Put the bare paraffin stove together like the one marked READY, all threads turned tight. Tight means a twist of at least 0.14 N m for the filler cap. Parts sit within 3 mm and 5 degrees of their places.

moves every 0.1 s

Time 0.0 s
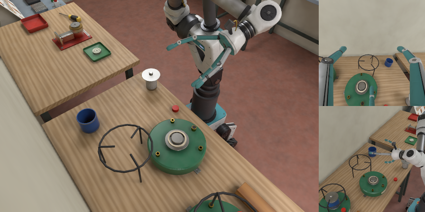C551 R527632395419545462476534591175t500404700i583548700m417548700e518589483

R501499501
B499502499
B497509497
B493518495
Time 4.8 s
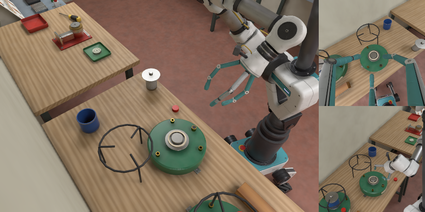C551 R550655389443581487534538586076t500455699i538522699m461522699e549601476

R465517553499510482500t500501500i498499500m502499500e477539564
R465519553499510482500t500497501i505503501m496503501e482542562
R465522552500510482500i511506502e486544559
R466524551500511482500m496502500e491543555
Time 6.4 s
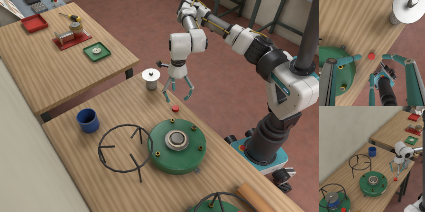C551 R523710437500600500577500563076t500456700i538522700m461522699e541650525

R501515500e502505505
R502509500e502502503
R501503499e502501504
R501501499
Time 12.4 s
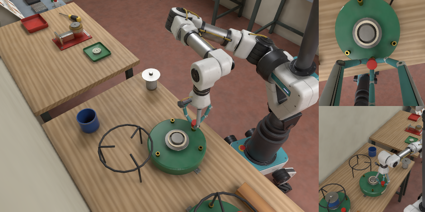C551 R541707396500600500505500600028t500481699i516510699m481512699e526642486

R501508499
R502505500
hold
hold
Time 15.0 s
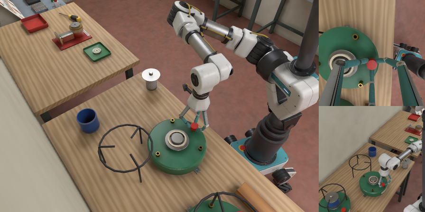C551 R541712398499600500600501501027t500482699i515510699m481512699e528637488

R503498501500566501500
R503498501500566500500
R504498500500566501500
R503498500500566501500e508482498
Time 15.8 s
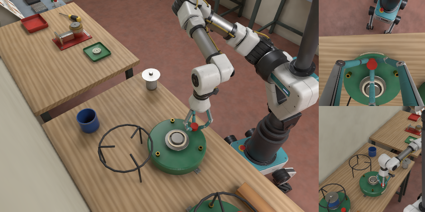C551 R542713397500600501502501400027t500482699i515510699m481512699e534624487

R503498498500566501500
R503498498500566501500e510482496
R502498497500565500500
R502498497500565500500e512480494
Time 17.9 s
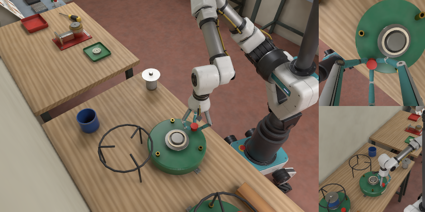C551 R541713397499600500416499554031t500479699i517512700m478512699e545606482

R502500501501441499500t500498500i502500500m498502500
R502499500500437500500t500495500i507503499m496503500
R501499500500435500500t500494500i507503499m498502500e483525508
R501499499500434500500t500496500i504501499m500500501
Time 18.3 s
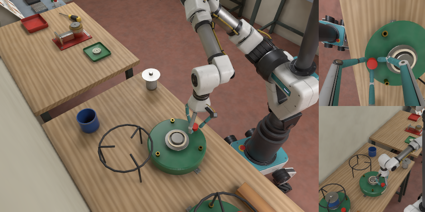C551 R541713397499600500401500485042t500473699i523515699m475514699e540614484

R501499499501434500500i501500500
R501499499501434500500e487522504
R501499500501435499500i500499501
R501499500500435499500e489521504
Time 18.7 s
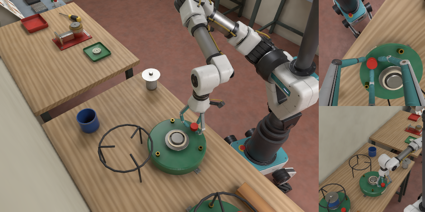C551 R541713397499600501441500419043t500472699i525514699m476514700e535621486

R501499499500435499500
R501499499500434500500e490520503
R502500499500434500500
R501499499501434500500e492518501
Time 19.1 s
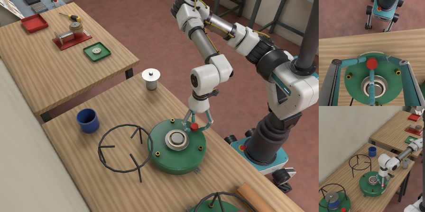C551 R541713397500600500506500400043t500472699i525514700m476514700e532628487

R502499500501435500500
R501498499500435500500e494516501
R501499500500434500500
R501499499500434500500
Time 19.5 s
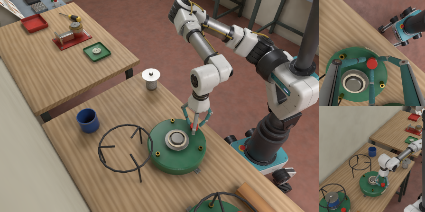C551 R541713397500600500581500441043t500472699i525514700m476514700e529633487

R502500500501434500500e493518502
R501500499501435500500
R501499499500435500500
R502498499500435500500e495516501
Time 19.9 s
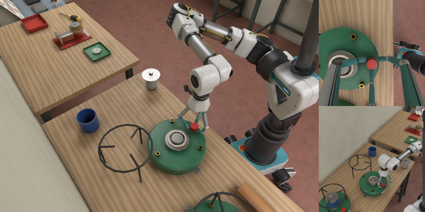C551 R541713397499600500599500515043t500472699i525514700m476514700e527639487

R502499500500434500500
R501499500501434500500
R501499500501434500500e495517501
R501499499501435500500
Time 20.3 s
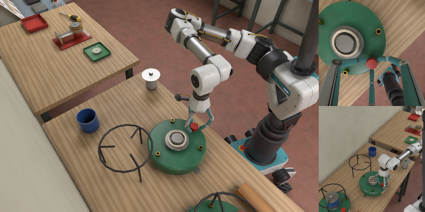C551 R541713397499600501559500581043t500472699i525514700m476514700e525645486

R501499499500438499500e497513501
R502499499500456500500
R501499500500477500500
hold
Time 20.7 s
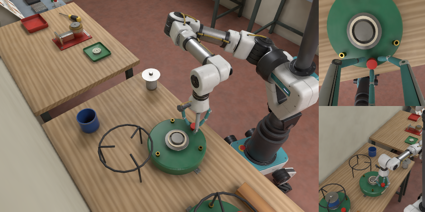C551 R541713397499600500505500600043t500472699i525514700m476514700e525648486

hold
hold
R502499499500507500500t500502501i497499500m503498500
R502499499500515500500t500507501i492496500m508495500
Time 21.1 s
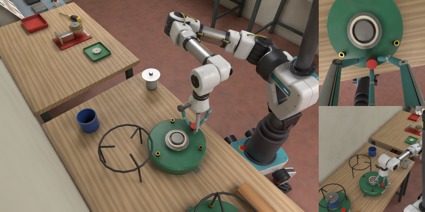C551 R541713397499600501506500600041t500473699i524513700m477513700e525648486

R502499499500529500500t500511500i489494499m511494499
R501499499500540500500t500504499i498499499m502499499e502493503
R501499499500552500500t500507497i490495496m510494496
R501499500500559501500t500516494i478489491m521486491
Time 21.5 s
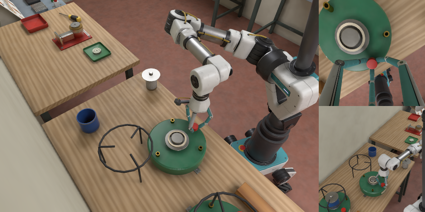C551 R541713397500600501554499584028t500479699i519510699m483511699e525645486

R501499500500563501500t500524491i468483486m531480486e504488504
R501498500500565501500
R501498500500565501500i469484487e505485504
R501498500500566501500
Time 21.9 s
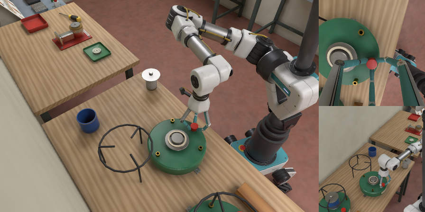C551 R541714397500600501597500522026t500480698i517510699m483510699e527641487

R501498500500566501500m530481486e506483502
R501498500500566500500
R501498500500565501500
R502498500500565501500e506485501
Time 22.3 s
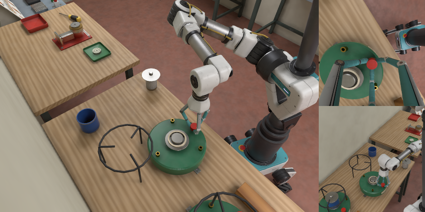C551 R541714397500600501590500455026t500480698i517510699m483510699e528635487

R502498500500565501500
R502498500499566501500e508482501
R502498500499566501500
R501498500500566500500e508483500
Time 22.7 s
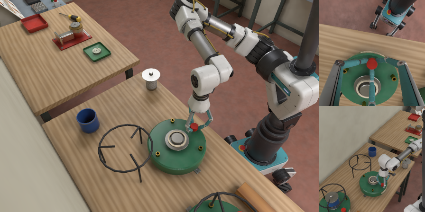C551 R541714397499600500522500403026t500480698i517510699m483510699e531629487

R502498499500565500500
R502498499500565500500e509482498
R502498499500565501500
R501498499500566501500
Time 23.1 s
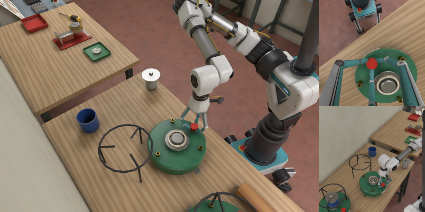C551 R541714397500600501448500415026t500480698i517510699m483510699e534623486

R501498500500566501500e511481498
R501498500500566500500
R501498500500565500500
R501498499500565500500e512481496
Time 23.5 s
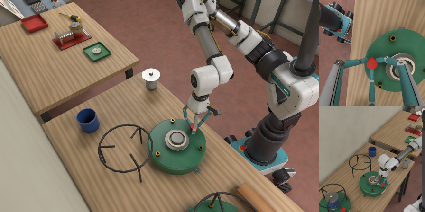C551 R541714397500600501403500477026t500480698i517510699m483510699e538616485

R502498499500565501500
R502498499500566501500t500522493i469485487e517476493
R501498499500566501500
R501498500500562501500
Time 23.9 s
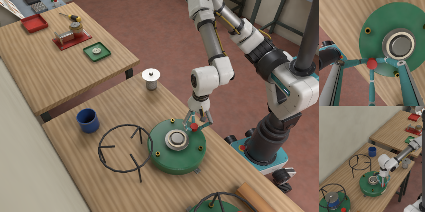C551 R541714397500600501415499552026t500480698i517510699m483510699e544608482

R501498500500544501500
hold
hold
hold
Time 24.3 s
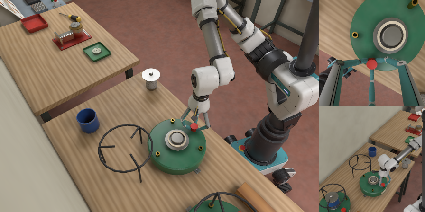C551 R541714397499600501433499574026t500480698i517510699m483510699e546604480

hold
R501498500500493500500t500511497i484492495m516490494e498502502
R501498500500485500500t500500499i500500501m500500501
R501498499500472499500t500499500i501500500m499501500
R502498499500460499500t500499500i501500500
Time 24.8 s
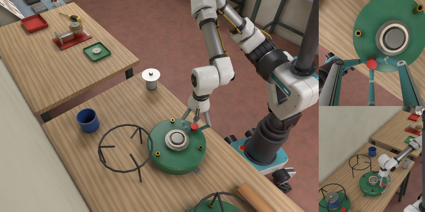C551 R541714397499600501426499567029t500478698i518511700m481510700e545606481

R501499500500448499500t500499500i501500499m499501499e484521509
R502499500500441500500t500498500i502501500m499502500
R501499499500436500500t500495501i505502500m496504500
R502499499500435500500m496503500e484524508
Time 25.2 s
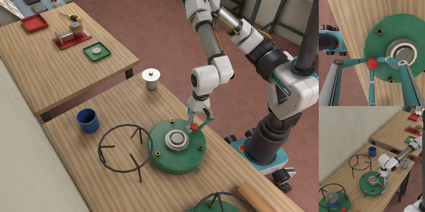C551 R541714397500600500400500502036t500475699i521513699m479512700e540613484

R500499499500434500500i503501500
R501499500500435500500
R502499500500434500500e487523506
R501500500501435500500
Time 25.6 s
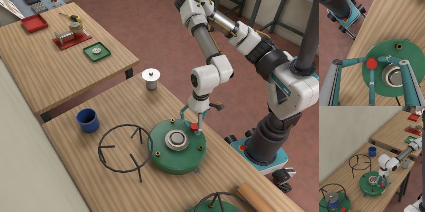C551 R541714397500600500428500431042t500473700i524514699m476514699e535621486

R501499499501434500500e490519503
R502499499501434500500
R501499499500434499500e491519503
R501498499500434500500
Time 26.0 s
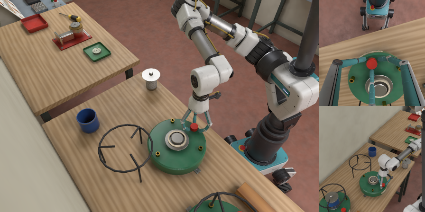C551 R541714397500600500498500400042t500473700i524514699m476514699e532627487

R502498500500435500500
R502500500501435500500e492518501
R501500499501435500500
R501499499500434500500
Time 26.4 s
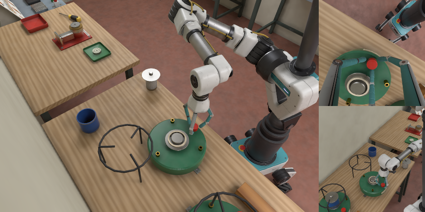C551 R541714397500600501569501428042t500473700i524514699m476514699e529633487

R502499499500434500500e493519502
R501499500500434500500
R501499500500434500500e495516502
R501499500500434500500
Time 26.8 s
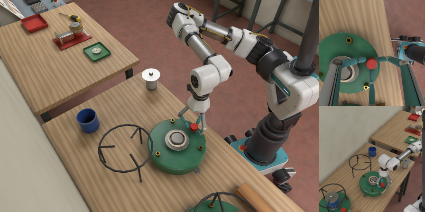C551 R541714397500600500600500498042t500473700i524514699m476514699e527639487

R501499499500434500500e496514500
R501499499501435500500
R501499499501435500500
R502499500500434500500e496516500
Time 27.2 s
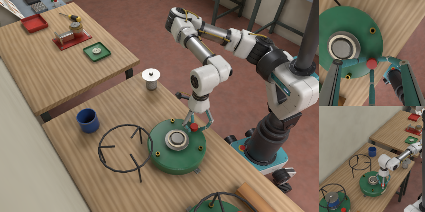C551 R541714397500600501572500569042t500473700i524514699m476514699e526644487

R501499500500434500500
R501499500500438500500
R501499499500456500500
hold
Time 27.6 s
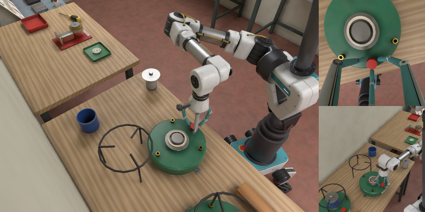C551 R541714397500600500514500599042t500473700i524514699m476514699e524649486

R502499499500493500500
hold
hold
R501499500500507500500t500503500i498499500m502498500e501498504
